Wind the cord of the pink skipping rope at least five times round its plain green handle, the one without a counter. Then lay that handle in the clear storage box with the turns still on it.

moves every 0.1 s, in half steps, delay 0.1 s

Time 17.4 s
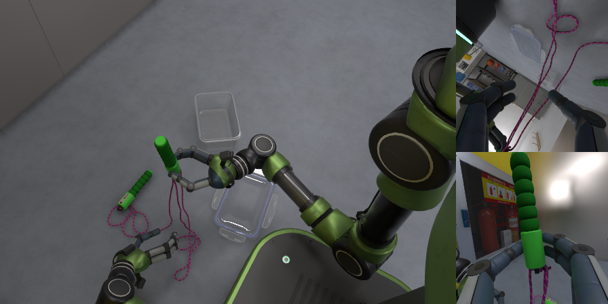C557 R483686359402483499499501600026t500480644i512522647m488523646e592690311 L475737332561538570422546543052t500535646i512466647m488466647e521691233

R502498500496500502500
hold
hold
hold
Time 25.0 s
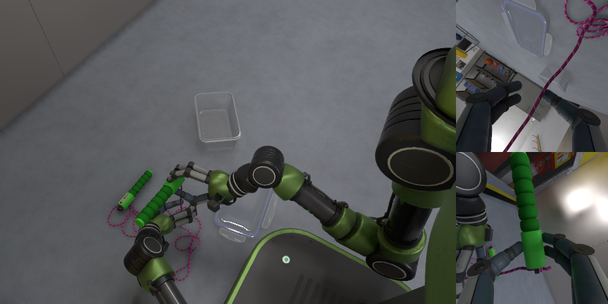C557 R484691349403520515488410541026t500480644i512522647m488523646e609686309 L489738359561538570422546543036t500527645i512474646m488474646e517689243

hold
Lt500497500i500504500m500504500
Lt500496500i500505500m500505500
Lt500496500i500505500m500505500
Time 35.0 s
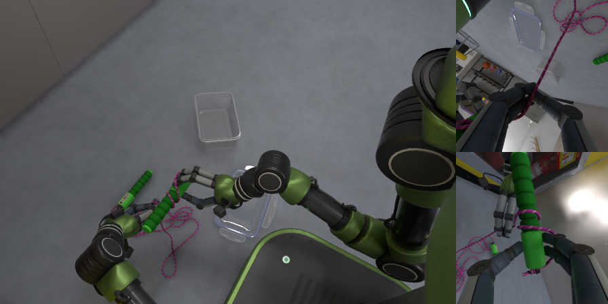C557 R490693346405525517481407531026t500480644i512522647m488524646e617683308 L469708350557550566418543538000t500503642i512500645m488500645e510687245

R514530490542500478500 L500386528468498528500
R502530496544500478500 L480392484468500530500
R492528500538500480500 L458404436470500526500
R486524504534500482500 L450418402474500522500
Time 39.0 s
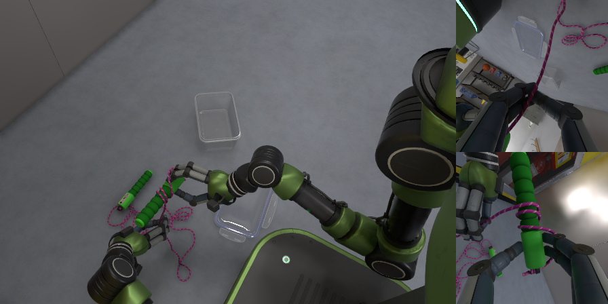C557 R484691349403521515487410541026t500480644i512522647m488524646e609686309 L475721335558547567419544539000t500503642i512500645m488500645e521690234

hold
hold
R518502492504500498500 L472476528500500498500
R532506484508500496500 L446452558
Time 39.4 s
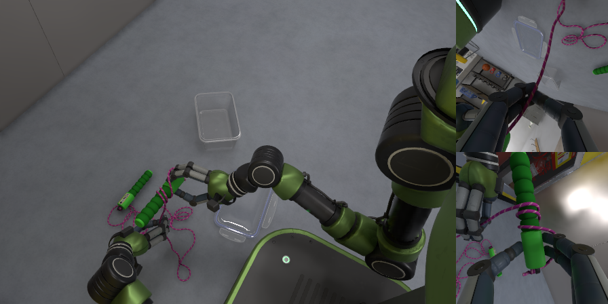C557 R484691349403521515487410540026t500480644i512522647m488524646e609686309 L474720336558547567419544539000t500503642i512500645m488500645e520690234

R542512478516500492500 L446422586496500502500
R542518478526500488500 L470404596490500508500
R534524482534500482500 L500390588480498516500
R524530488540500478500 L514384566474498524500
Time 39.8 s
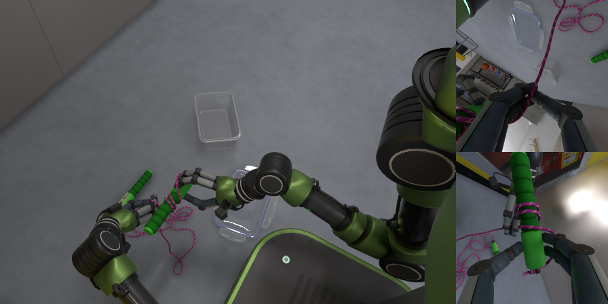C557 R491694345405526518480406528026t500480644i512522647m488524646e618683308 L468705351556553564417543537000t500503642i512500645m488500645e510687246

R510532494544500476500 L498386520468498528500
R500532498544500476500 L474392472468500530500
R490526502538500478500 L454406424470500526500
R484522504532500482500 L448422392474500522500
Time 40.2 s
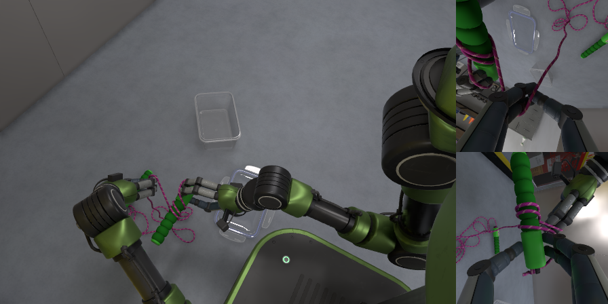C557 R491699345408532524469405508026t500480644i512522647m488523646e619683315 L466691349547569555412536530000t500503642i512500645m488500645e505684254

R478518508526500486500 L456438368476500518500
R474516510522500488500 L472452358480500516500
R468512514518500490500 L500464352480502516500
R462508518514500492500 L532476356482502514500
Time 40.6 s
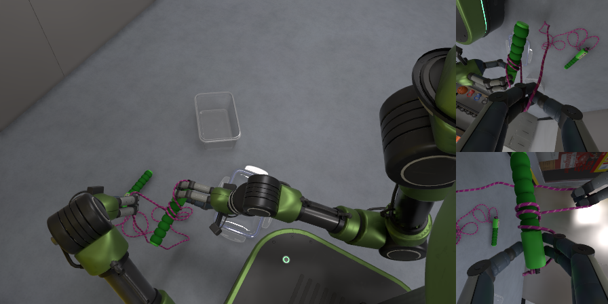C557 R488702347411535528463407496026t500480644i512522647m488523646e614685319 L460683328539579547408530526000t500503642i512500645m488500645e504685250

R458500524506500498500 L572490378
R454494526496500502500 L604508404
R456484528482502510500 L624534436502502496500
R460476526470502516500 L630560464510502490500
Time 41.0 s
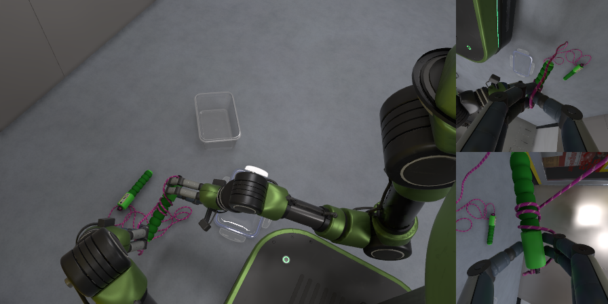C557 R480701351410535528464407498026t500480644i512522647m488524646e606688319 L475684311537582544407528525000t500503642i512500645m488500645e515689239

R470470520462500520500 L624582496518502482500
R482466514460500522500 L612596524524502478500
R494466508460500524500 L584606550526500476500
R504466502462500522500 L554616568526500476500
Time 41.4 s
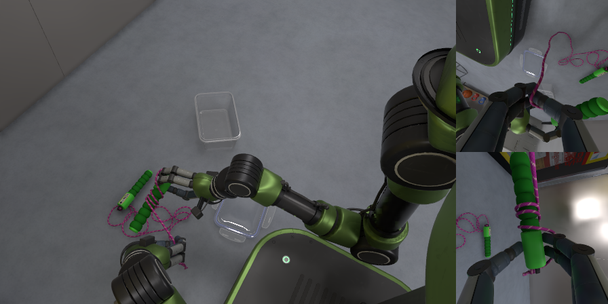C557 R477697353407530522473405516026t500480644i512522647m488524646e601689316 L491696314544574551410534529000t500503642i512500645m488500645e531691224

R512470496464500522500 L514618582526500478500
R518472490466500520500 L478616586526500478500
R526476484470500516500 L436602580526498478500
R534480480476500514500 L402582570528498478500
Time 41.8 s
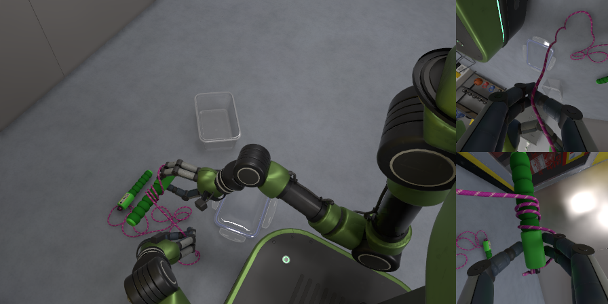C557 R479693352404524517483407534026t500480644i512522647m488524646e604688313 L491714327553560559415541534000t500503642i512500645m488500645e531691224

R542486476484500510500 L376546564526498480500
R546494474 L368508566522498484500
R548500474504500500500 L386464578t500483490
R546510474514498492500 L418430590504498498500
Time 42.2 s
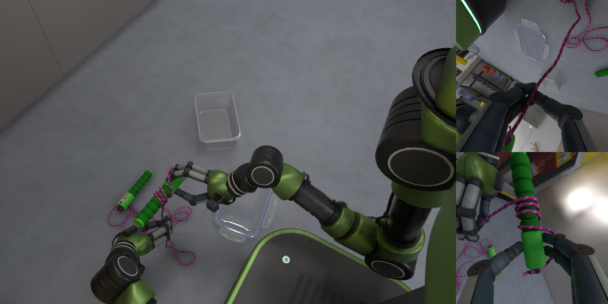C557 R487691348404521516486409539026t500480644i512522647m488524646e611685308 L471717339559546566420545540000t500503642i512500645m488500645e518690236

R542518478526498486500 L462404596492498508500
R534526482534500482500 L496390592482498518500
R524528488540500478500 L508384564474498524500
R512530492544500476500 L500386526468498528500
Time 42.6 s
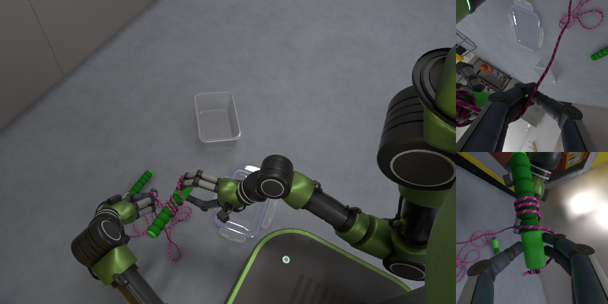C557 R492696345406527519477405522026t500480644i512522647m488523646e619683309 L468701352554557562416541535000t500503642i512500645m488500645e509686248

R500530498542500476500 L476394472468498528500
R492528500538500480500 L456406428470500526500
R484524504532500482500 L448422392474500524500
R478518506528500486500 L454438370476500520500
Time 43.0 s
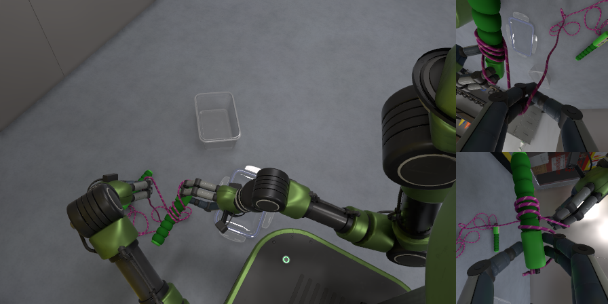C557 R490700346409533525466406503026t500480644i512522647m488523646e618684316 L462687342544573552410534528000t500503642i512500645m488500645e504684254

R474516510524500488500 L474452358478502518500
R468512514520502490500 L498462352480502514500
R462508520 L536474360484502512500
R456502524 L572488376488502510500
